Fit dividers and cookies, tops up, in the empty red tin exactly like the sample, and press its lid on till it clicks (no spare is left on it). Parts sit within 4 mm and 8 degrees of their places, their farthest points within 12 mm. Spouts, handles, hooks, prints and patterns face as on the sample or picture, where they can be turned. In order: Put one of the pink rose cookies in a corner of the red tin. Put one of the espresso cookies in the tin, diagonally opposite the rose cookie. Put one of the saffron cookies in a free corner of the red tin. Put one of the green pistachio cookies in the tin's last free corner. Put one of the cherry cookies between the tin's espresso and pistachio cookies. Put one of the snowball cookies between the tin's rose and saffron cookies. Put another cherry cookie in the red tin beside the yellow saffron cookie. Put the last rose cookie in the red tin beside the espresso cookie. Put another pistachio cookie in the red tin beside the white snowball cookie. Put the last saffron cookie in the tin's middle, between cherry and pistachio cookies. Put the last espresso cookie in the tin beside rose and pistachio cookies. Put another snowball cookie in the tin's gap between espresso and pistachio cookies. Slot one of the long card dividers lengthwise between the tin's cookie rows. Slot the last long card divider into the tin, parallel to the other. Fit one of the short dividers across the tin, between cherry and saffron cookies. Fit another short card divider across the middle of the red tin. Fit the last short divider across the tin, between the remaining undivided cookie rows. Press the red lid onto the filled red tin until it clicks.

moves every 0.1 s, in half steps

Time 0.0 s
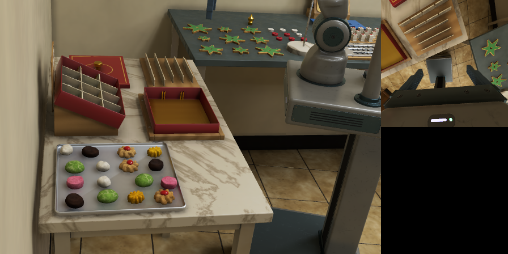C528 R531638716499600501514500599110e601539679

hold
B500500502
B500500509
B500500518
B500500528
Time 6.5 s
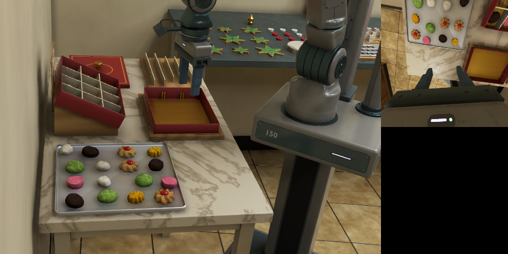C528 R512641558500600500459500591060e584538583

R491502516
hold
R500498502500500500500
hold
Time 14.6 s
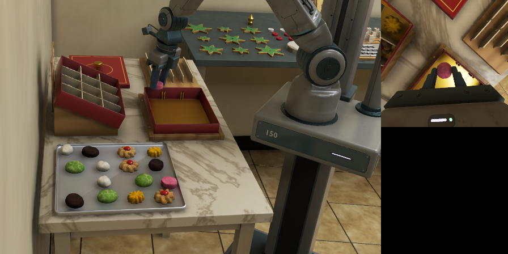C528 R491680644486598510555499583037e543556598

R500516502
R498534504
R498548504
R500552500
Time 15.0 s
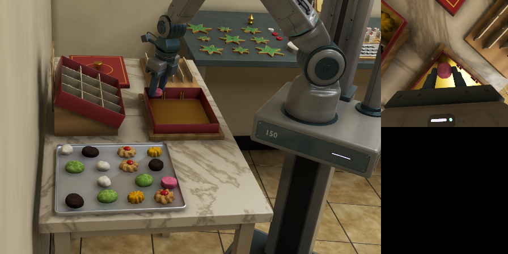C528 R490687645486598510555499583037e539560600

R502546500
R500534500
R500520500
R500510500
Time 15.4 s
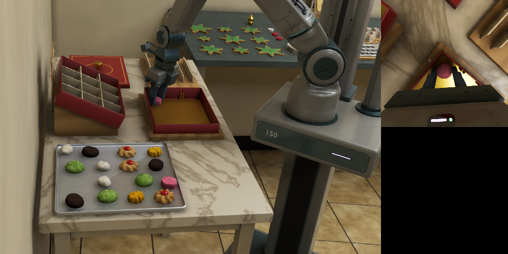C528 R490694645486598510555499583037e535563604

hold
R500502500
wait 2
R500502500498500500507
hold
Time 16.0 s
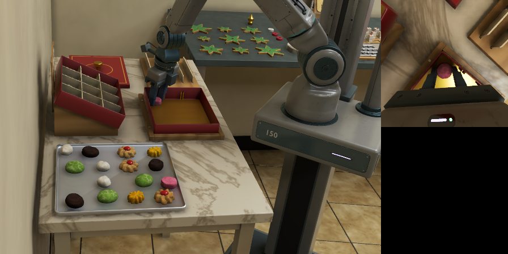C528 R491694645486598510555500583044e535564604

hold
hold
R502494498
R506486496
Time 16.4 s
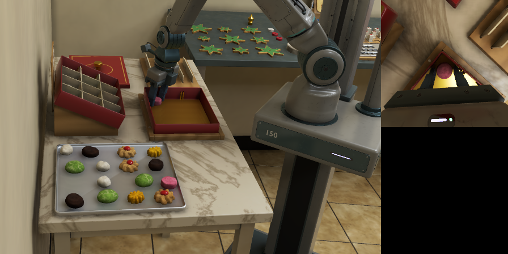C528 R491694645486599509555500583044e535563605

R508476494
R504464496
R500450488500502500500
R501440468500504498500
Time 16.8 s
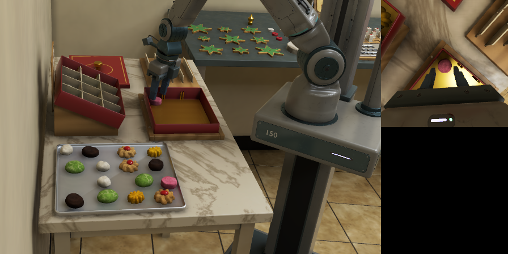C528 R491686643486599509556500583044e540559601

R504446440500510498500
R505470410498514498500
R504492394498520496500
R504500388496526494500
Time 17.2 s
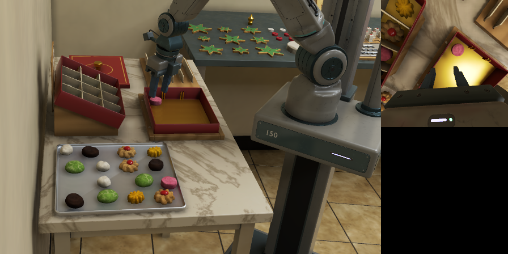C528 R492679626488599510564500577044e546555585

R504504390496532494500
R505504396494536494500
R505504400494536494500e518518425
R505504402494536496500e520518431
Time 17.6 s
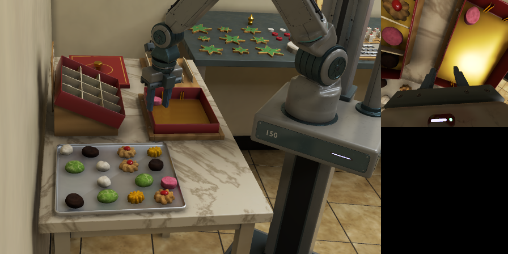C528 R493680603495600508581500559044e550558568

R505504400494536496500e520516437
R505502396492536496500e522516443
R504504392492534496500
R504504388494528498500
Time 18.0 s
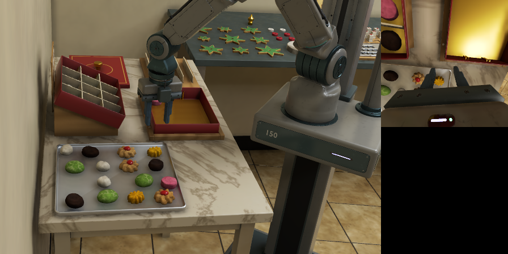C528 R494681580499600503594500535044e555562555

R502502390496522498500
R503502398496518498500
R503504416496512500500
R502502442
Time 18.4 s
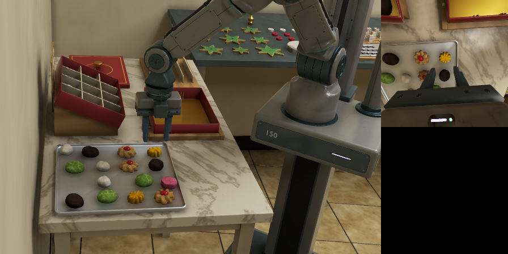C528 R495681559500600501597500523044e561565546

R501500468498502500500
R500500486
hold
hold
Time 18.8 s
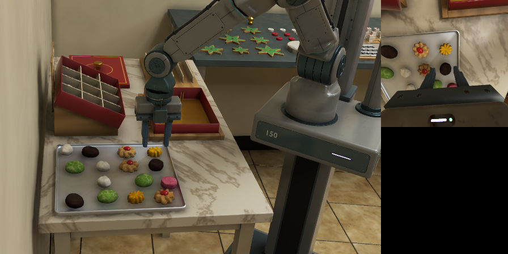C528 R495681554500600500598500522044e562566544

hold
hold
R502514490494500500503
R505528482488500498500
R507540480480500495500
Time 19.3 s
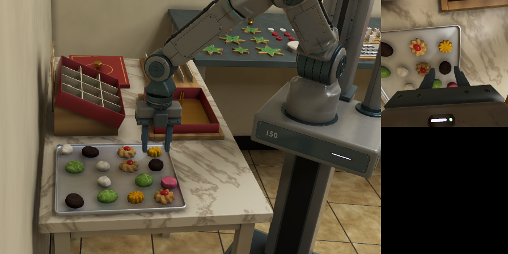C528 R496685551501600494598500522047e560566545

R505544484476500495500
R502542492484500497500
R502534496492500498497
R502522496496500500496
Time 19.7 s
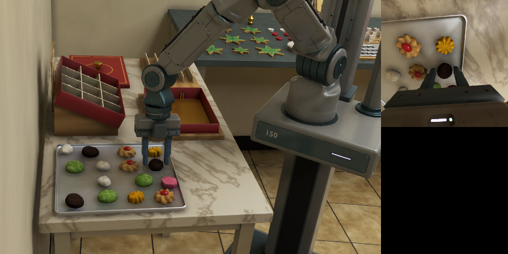C528 R496694549504599484598500522043e552569549

R500508500500500500497
hold
R500500500500500500497
hold
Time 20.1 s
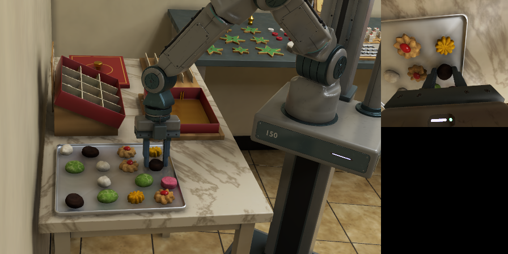C528 R496694550503599484598500522038e551569549

R500500500500500500497
R500500500
R500496500500500500497
R500482500
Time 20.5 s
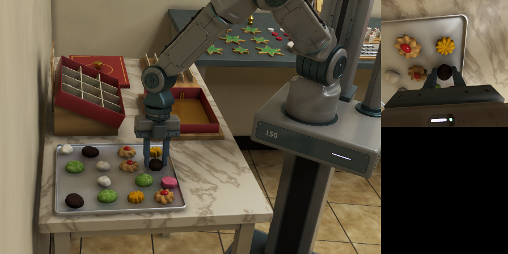C528 R496694550504599484598500522036e551569549

R502464504
R511444518500494500500
R521436537500488500500
R538452563500480500500
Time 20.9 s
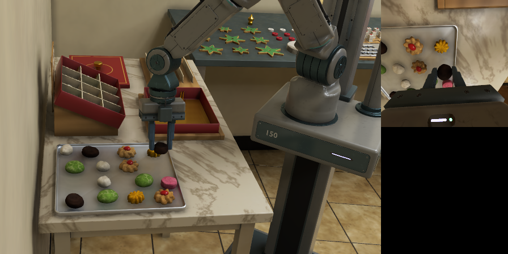C528 R499682555504599484596501528036e556562553

R547474578500472500500e515462544
R547490580500466498500
R542498573500464498500
R540502567500464500500
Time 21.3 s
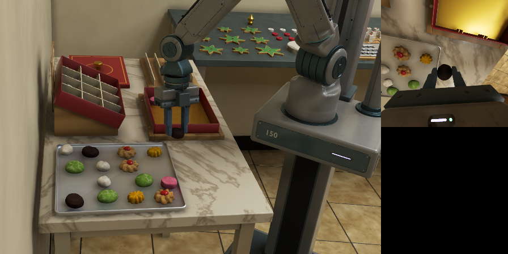C528 R509680572508599485586500551036e558555563

R538500563500464500500
R538500563500464500500
R538500567500464500500
R544500575502464498500
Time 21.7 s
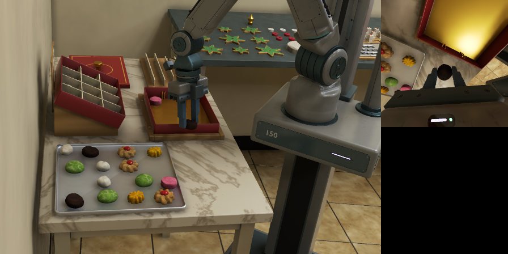C528 R518680586512599488570501572036e558551571

R549500582502468498500
R547500582500474500500
R542498575500482500500
R532500553500490500500
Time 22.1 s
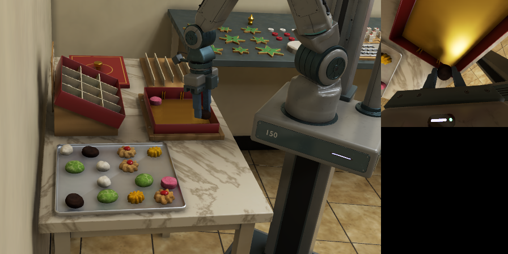C528 R527680603513599490556501583036e559548581

R519500529500494500500
R508500514
R502500508
hold
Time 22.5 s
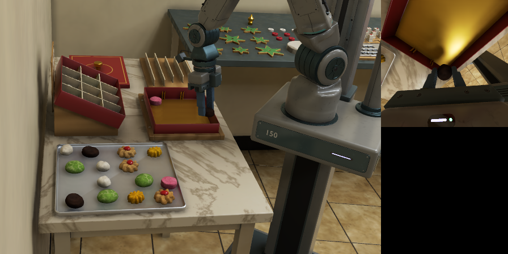C528 R529680606514599490555501584036e559548584

hold
hold
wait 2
R500516500502500500500
R498532500
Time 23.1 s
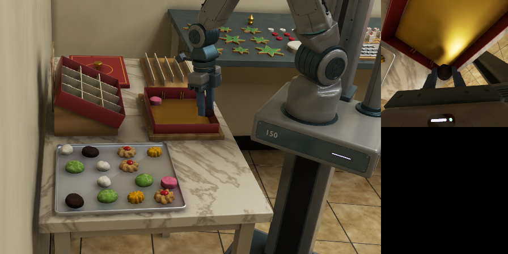C528 R529681606514599491555500584036e557548583

R498546500
R500550502
R502544502
R500534500
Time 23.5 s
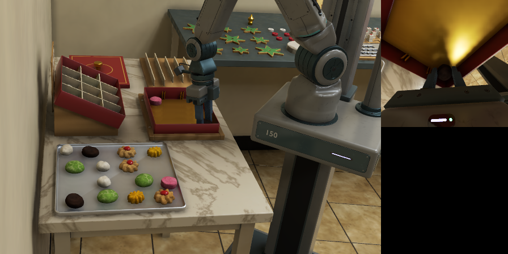C528 R529691606514599491555500584036e548554584

R500520500
R500510500
hold
hold
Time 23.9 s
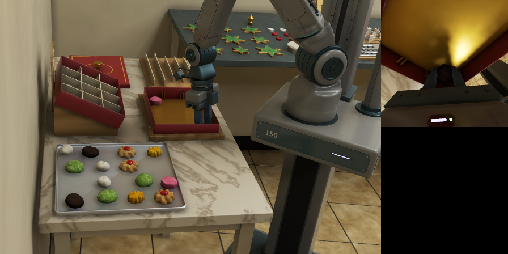C528 R529694606514599491555500584036e546556585

R500500500500500500508
hold
hold
hold
R498498500
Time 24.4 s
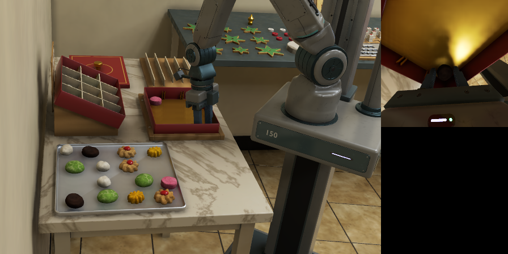C528 R529694606514599491555500584044e546556585

R496492502
R494482504
R494472504
R496462498
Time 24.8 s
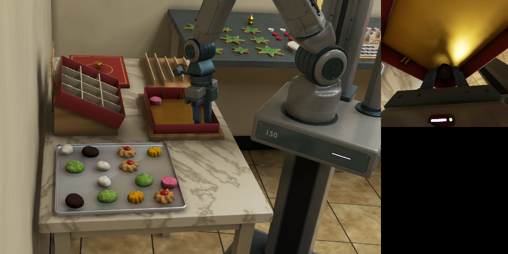C528 R528691606514599491555500584044e548554584

R490446486500494500500
R479438473500486500500
R465456457502476502500e539486467
R452480446502468504500e515502461
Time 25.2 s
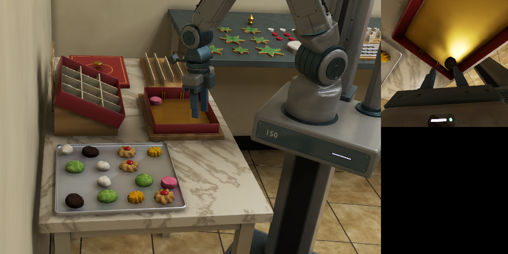C528 R523680601513599493546500589044e558549580

R452496446502466506500
R460502455502464506497
R469504463502464506497
R469504465500464506500
